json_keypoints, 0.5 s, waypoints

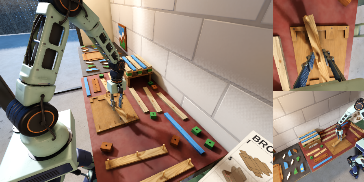R 341 219 66, -11 -2 -99, -97 -23 11, 35. Base. Camera 219 -402 630, 31 75 -59, 92 -39 -1
{"arm": {"points": [353.9, 221.2, 184.9, 367.7, 225.5, 62.6, 314.7, 213.0, 68.5]}, "base": [0.0, 0.0, 0.000]}

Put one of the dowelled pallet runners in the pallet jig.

{"arm": {"points": [334.7, 262.7, 171.2, 329.4, 261.1, 50.9, 309.5, 261.2, 53.5]}, "base": [0.2, -0.1, 0.000]}
